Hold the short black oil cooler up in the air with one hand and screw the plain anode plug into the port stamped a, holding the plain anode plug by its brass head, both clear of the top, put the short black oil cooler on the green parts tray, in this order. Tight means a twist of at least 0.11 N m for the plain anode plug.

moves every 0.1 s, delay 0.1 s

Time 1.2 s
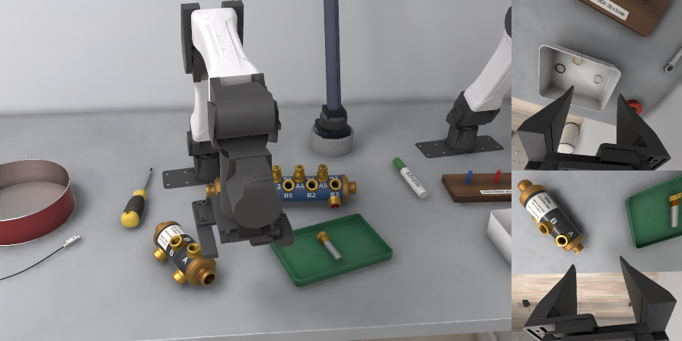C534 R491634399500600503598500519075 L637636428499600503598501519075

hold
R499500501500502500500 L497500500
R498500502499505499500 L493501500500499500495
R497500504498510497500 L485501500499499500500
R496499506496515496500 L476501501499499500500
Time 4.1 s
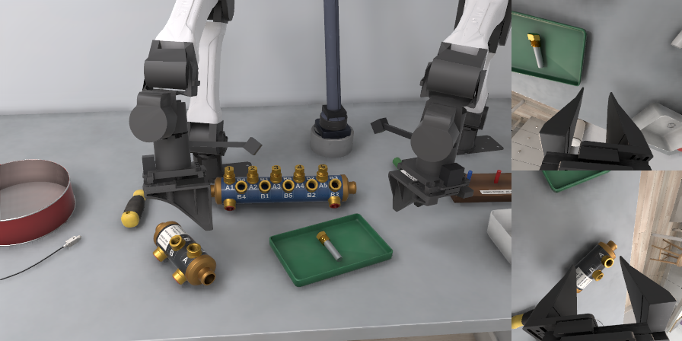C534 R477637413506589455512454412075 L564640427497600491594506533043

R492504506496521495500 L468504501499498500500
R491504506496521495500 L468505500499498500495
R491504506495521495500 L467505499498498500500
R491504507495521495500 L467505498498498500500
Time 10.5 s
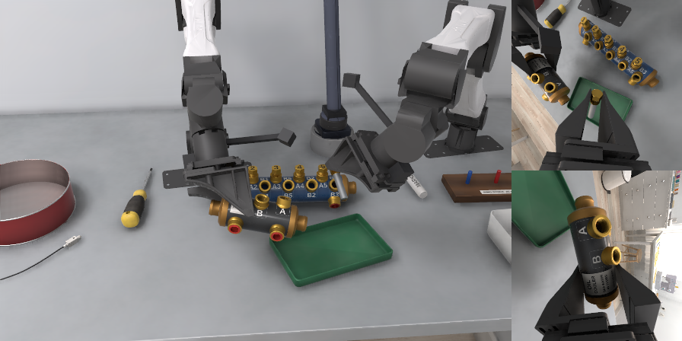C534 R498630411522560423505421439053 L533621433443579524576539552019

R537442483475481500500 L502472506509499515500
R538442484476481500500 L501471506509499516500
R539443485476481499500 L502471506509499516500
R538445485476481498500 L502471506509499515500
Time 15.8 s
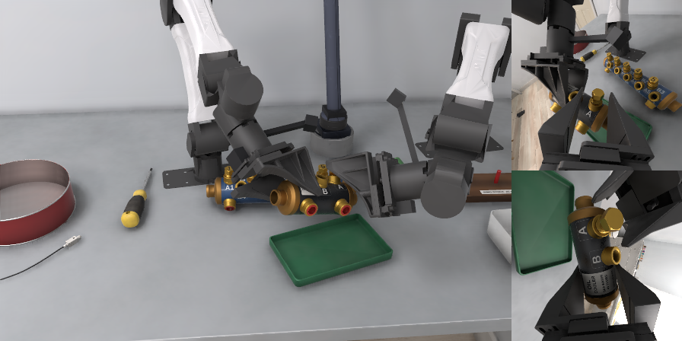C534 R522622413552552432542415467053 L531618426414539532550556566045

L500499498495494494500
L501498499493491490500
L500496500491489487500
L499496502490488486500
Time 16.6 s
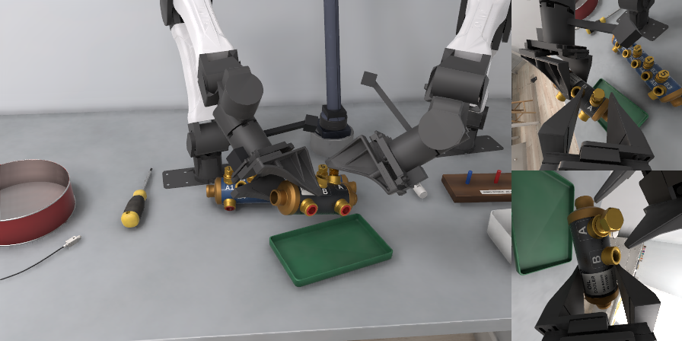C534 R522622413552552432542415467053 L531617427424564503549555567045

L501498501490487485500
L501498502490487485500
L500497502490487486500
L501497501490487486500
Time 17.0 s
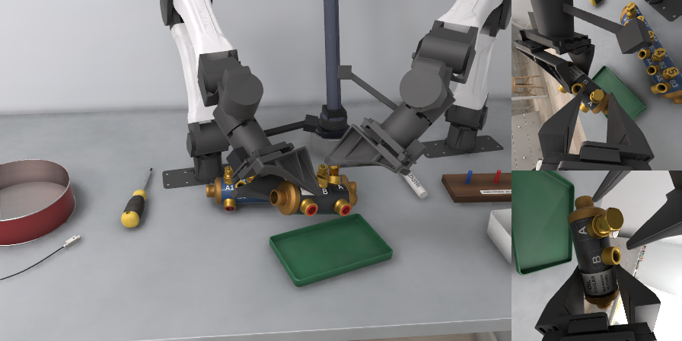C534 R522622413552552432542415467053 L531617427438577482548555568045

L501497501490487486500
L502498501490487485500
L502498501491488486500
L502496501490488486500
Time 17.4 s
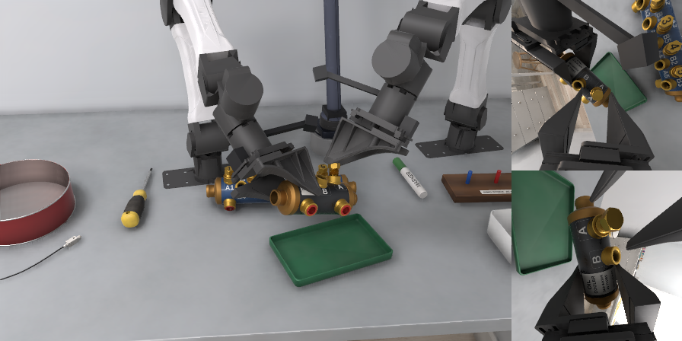C534 R522622413552552432542415467053 L531617427458583463547555569045

L502495500490487486500
L502495501490487486500
L501495500490488487500
L501498500491490489500
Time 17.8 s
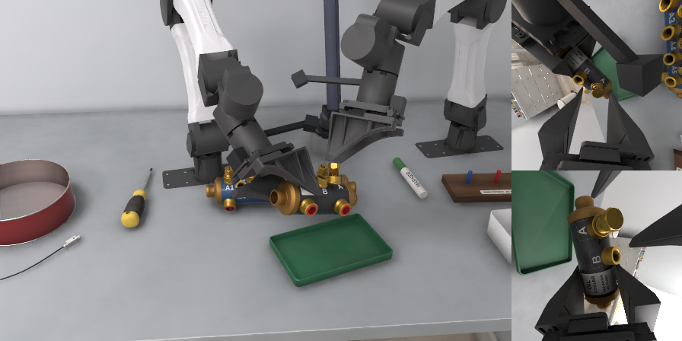C534 R522622413552552432542415467053 L532616427480583448546555570045

L501501500493491490500
hold
hold
hold
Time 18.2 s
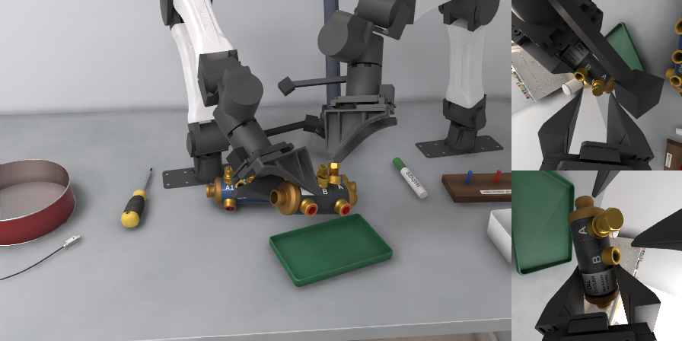C534 R522622413552552432542415467053 L532616427494580440545556570045

hold
L501504497501500498493
L502507494503501497491
L501509493504501497500
L502509493504501497500
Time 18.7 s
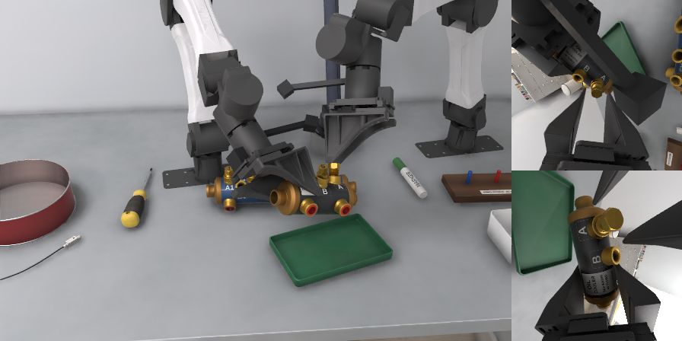C534 R522623413552552432542415467053 L533618426495581442547553570036

L502507495
hold
hold
hold
L500501499500507495500
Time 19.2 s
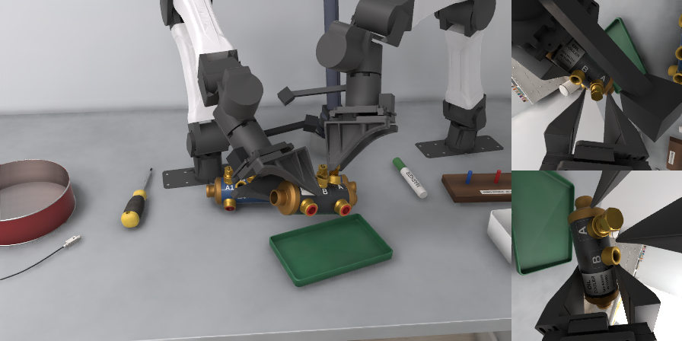C534 R522623413552552432542415467053 L533619425497583444549551571036

L500501499500516489500
L499501500499531479500
L500501500499541472491
L501501499499538474500
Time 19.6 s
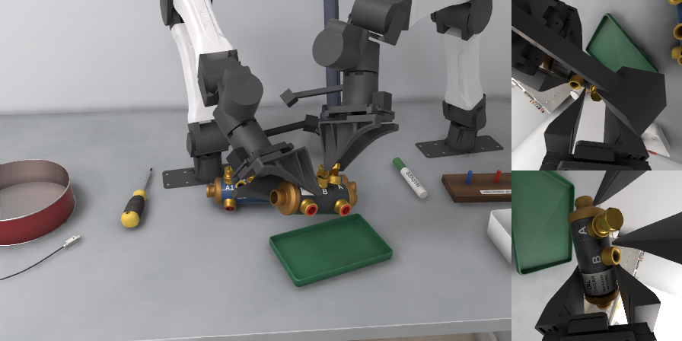C534 R522623413552552432542415467053 L533619425496582444574540554036

L501501499500527481464
L500501500500514490500
L499501500500509493500
L499501500500519487500
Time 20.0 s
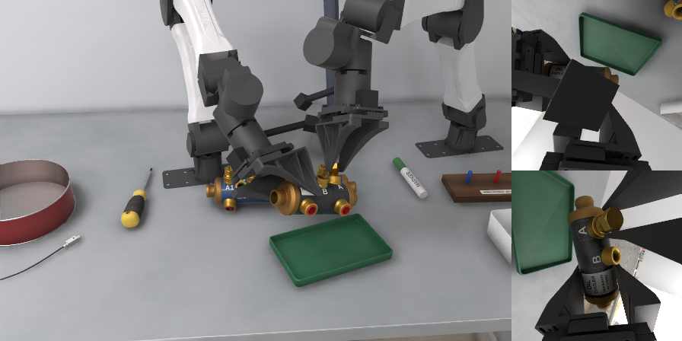C534 R522623413552552432542415467053 L533619425497583444594522527017

L499502501499531479500
L499502501499532478500
L500502500499523484517
L500502501501504497500
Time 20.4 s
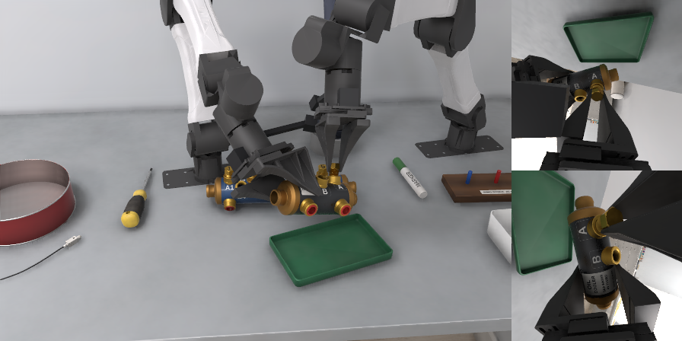C534 R522623413552552433542415468053 L533619425496582443600500494016

L500502501501484510500
L498502503502467522500
L499500501502455531500
L501497499501448536500
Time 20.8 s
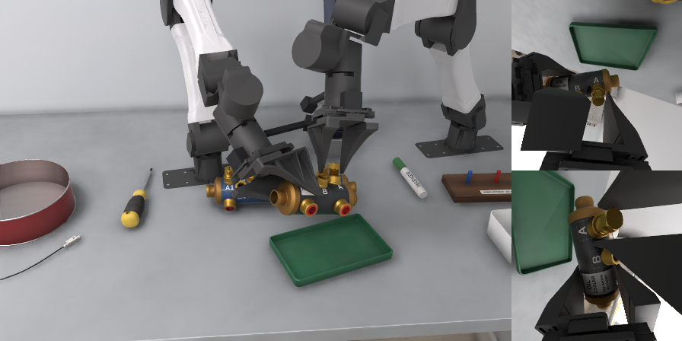C534 R522623413552552432542415467053 L532621425497583444597515518033

R510454489 L502495499501448535493
L501496500501459528500
L501498500500474518473
L502500499500496503500
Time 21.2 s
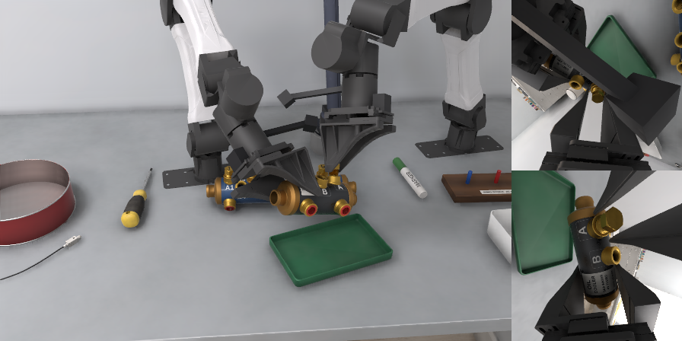C534 R521623413552552433542415467053 L532620425497583444556548568017

L501499498499516490500
L500498500499534477500
L500498500498546469500
L501498499498551465500
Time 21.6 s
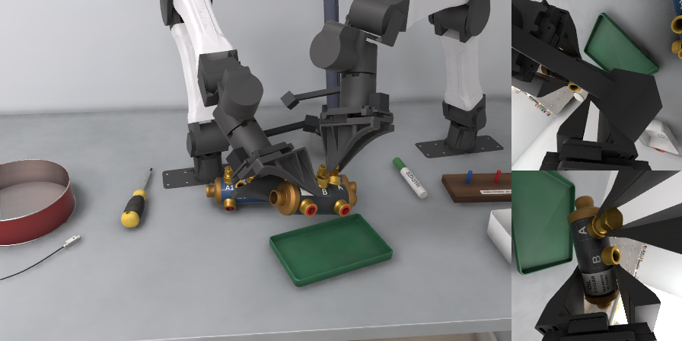C534 R521623413552552433542415467053 L533620425497583444585532542017

L500499499498551466500
L500499499499541473500
L500499499499526482517
L500500499500504497500
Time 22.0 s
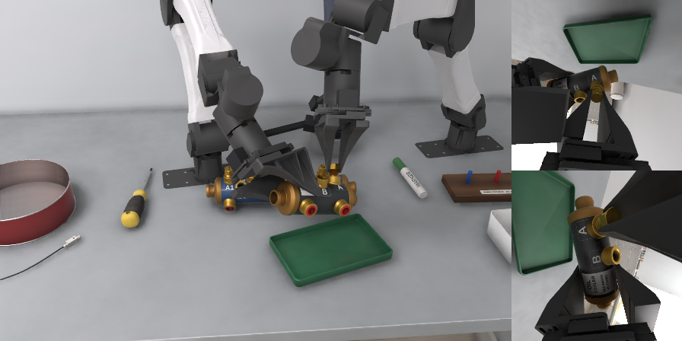C534 R521623413552552433542415467053 L533620425497583444600500494017

L499500499500484511500
L498501501501466523500
L499500501501454531500
L501497499501448536500
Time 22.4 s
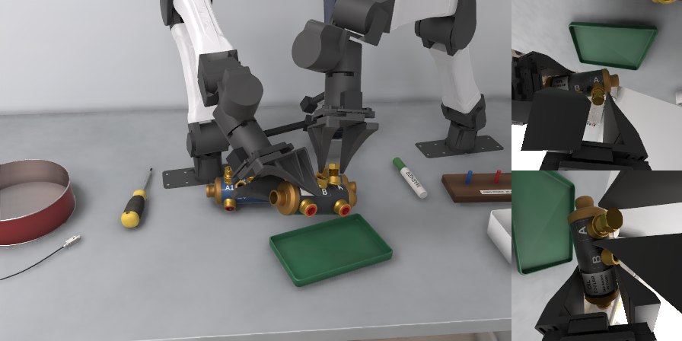C534 R521623413552552433542415467053 L532620425497583444597515518034

L501496499501449536492
L501496500501459529500
L501498500501474518474
L502499499500496503500
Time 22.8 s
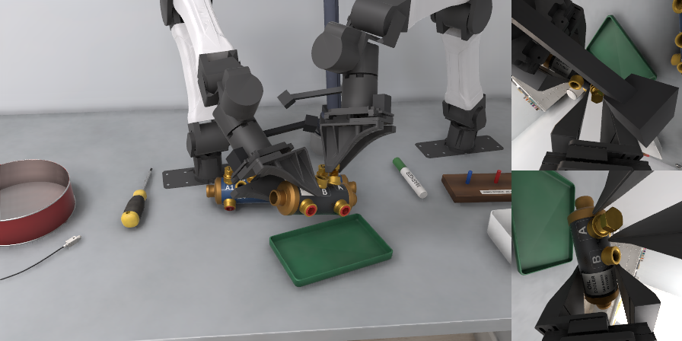C534 R521623413552552432542415467053 L533620425497583444555548568017

L500499501499516489500
L500498501499534477500
L501498499499545469500
L500498499498551466500
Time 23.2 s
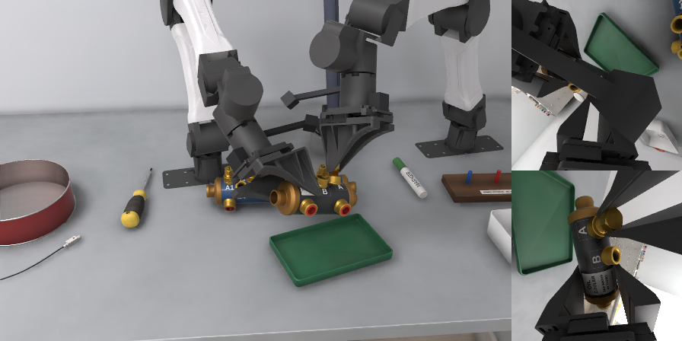C534 R522623413552552433542415467053 L533620425497583444579536549017

L500499498498551466500
L500499498498541473500
L499499499499528481500
L499499499499515490500
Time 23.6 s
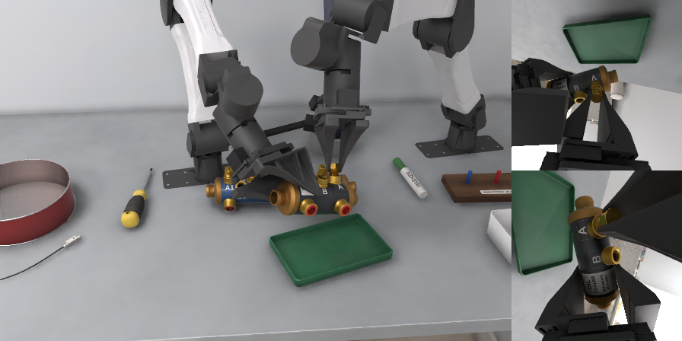C534 R522623413552552433541415467053 L533620425497583444600499494017

hold
hold
L499501499500490507517
L499501499500477516500
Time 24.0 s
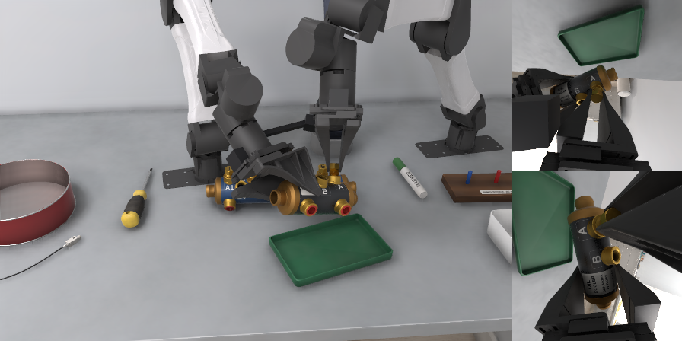C534 R522623413552552433541415467053 L533619425497583444599494486017

L498501501501463526500
L499499500501454532500
L501497499501448535500
L501496499501449535492
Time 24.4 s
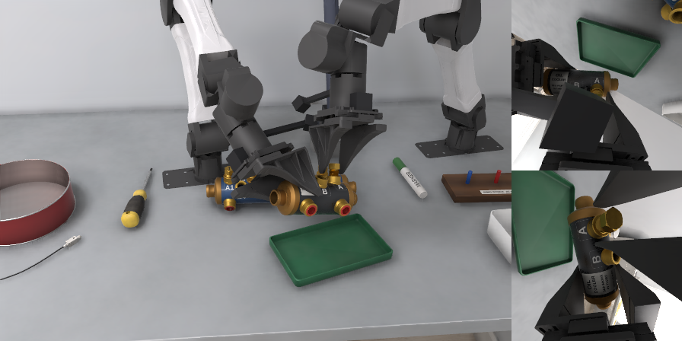C534 R522623413552552433542415467053 L532621425497583444590526534034

L501496499501459528500
L502497499501474518474
L501498499500496503500
L501498499499516490500
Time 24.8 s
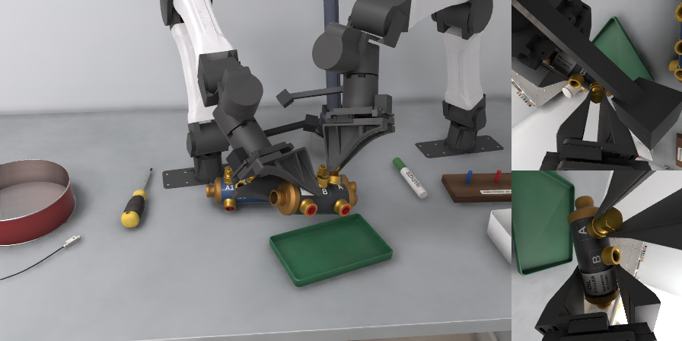C534 R522623413552552433542415467053 L533620425497583444555548568017

L501498499499534478500
L501497499498546469500
L500497499498552465500
L501497497498551466500
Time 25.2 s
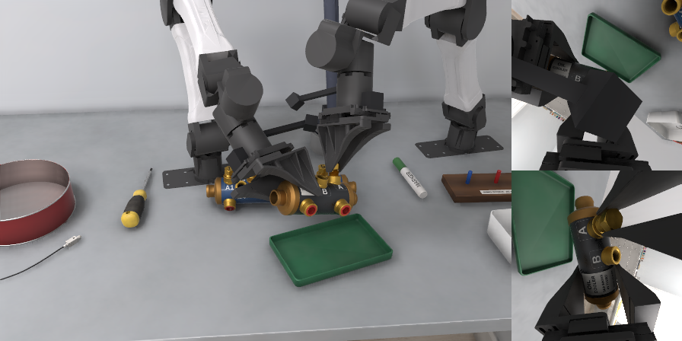C534 R522623413552552433541415466053 L533620425497583444590527535017

L501498497498541473500
L500499497498525483517
L500499498499503498500
L500499498500483511500
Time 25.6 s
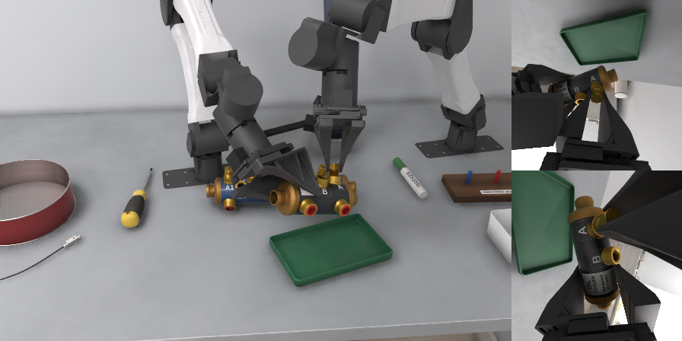C534 R522623413552552433541415466053 L533620425497583444599497490030

L498500500501466523500
L500500500501455531500
L501498500501448536500
L501497499501449535492
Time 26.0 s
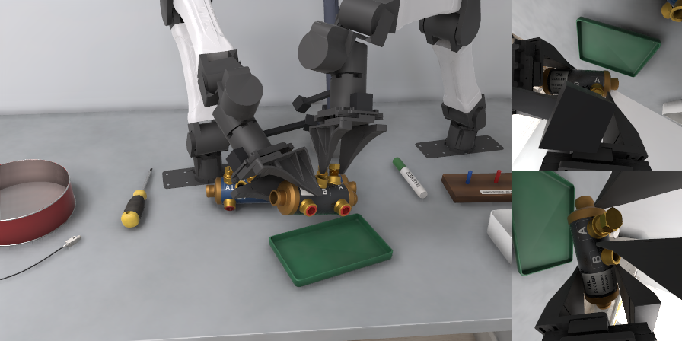C534 R522623413552552433541415466053 L533621425497583444591526534034

L500496499501459528500
L500498500500474518474
R510454489 L501499500500496503500
L502498499499516490500
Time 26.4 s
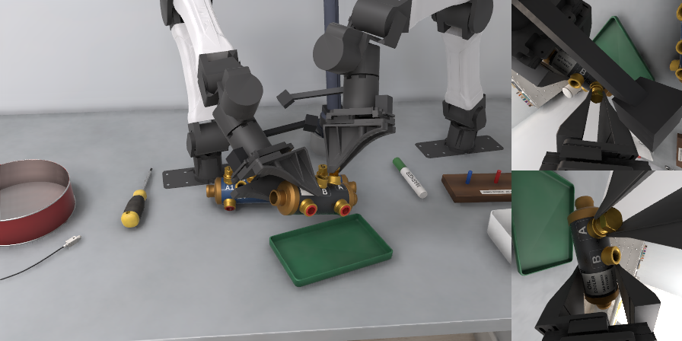C534 R521623413552552433541415467053 L533620425497583444554548569017

L500498500499534477500
L500497500498546469500
L501498499498552465500
L501498499498551466500
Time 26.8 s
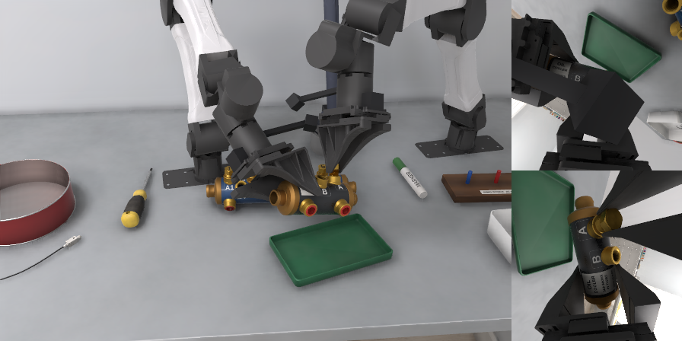C534 R522623413552552433541415466053 L533620425497583444594521526017

L501498499499540473500
L501498499499526483517
L501498499500504498500
L500499499500484511500
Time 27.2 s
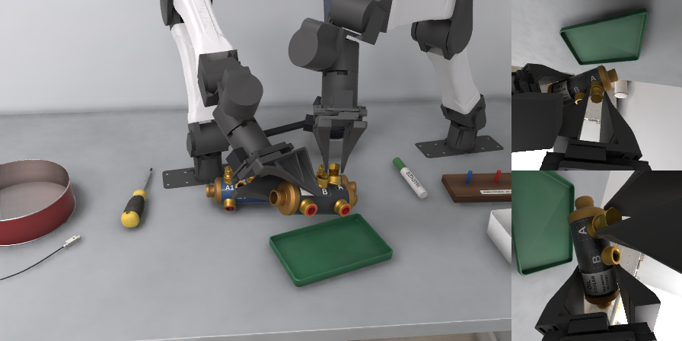C534 R521623413552552433541415466053 L533620425497583444599497490033

L498499501501466523500
L500498501501454531500
L501496500501448536500
L501496500501449535492
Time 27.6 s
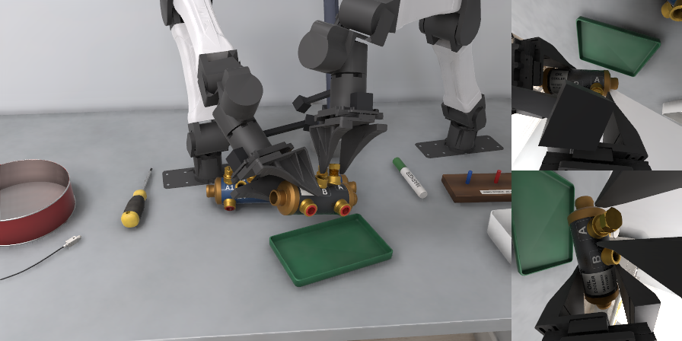C534 R522623413552552433541415466053 L533620425497583444586531542034

L501497500501459529500
L501498499501474518468
L501499500500496503500
L500499500499516489500
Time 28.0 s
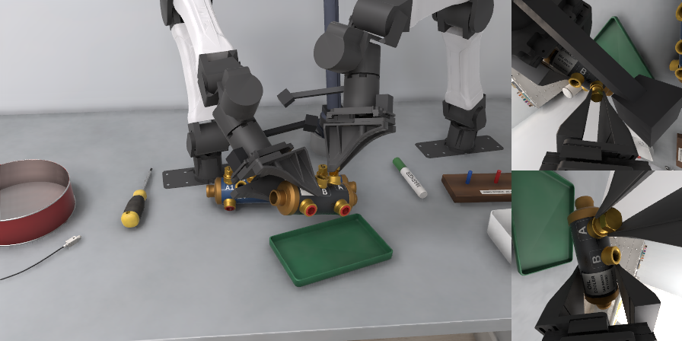C534 R521623413552552433541415466053 L533620425497583444555548569017

L501499499499534477500
L502498498498545469500
L500499499498552466500
L501499498498551466500
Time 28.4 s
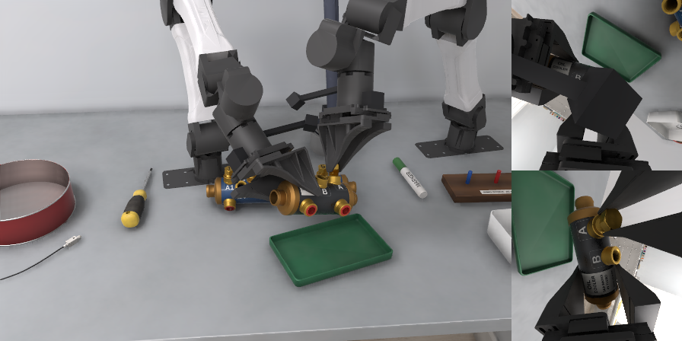C534 R522623413552552433541415466053 L533620425497583444594522527017

L501499498498541472500
L501499498499528481500
L500500498499514490500
L500500499
